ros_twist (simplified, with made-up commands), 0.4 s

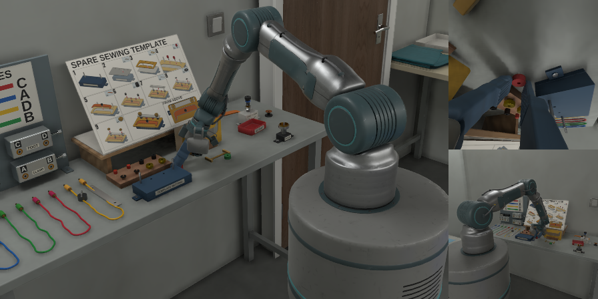R 734 117 19, 20 50 -84, -82 55 13, 22. Camera -683 747 832, 78 -45 -44, -52 -86 -4

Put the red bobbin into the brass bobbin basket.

twist: {linear: {x: 0.000, y: -0.049, z: 0.068}, angular: {x: -0.01, y: 0.01, z: -0.11}}
gripper: {position: 0.013}
